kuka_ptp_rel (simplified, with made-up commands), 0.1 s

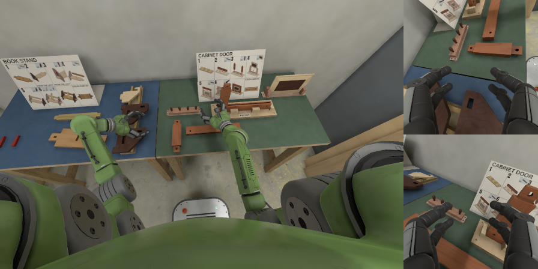R joints -6 -11 0 111 35 -35 56, 583 -88 182, 90 32 -29, 40 -88 26, 71, tips 18 -44 146, 18 44 146, -18 44 146, -18 -43 146. L joints 31 -9 52 54 84 -115 17, 539 265 134, 39 -61 -69, -92 -23 -32, 72, tips 19 44 146, 18 -44 146, -18 -44 147, -18 44 146. Torso joints 787. Base. Head -5 62. Camera 96 -4 815, 47 -4 -88, -8 -100 0

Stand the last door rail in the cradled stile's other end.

R: PTP_REL {A1 -0.19, A2 0.62, A3 0.89, A4 0.29, A5 1.74, A6 -5.09, A7 -0.63}
R: GRIP(71.6)
L: GRIP(71.9)
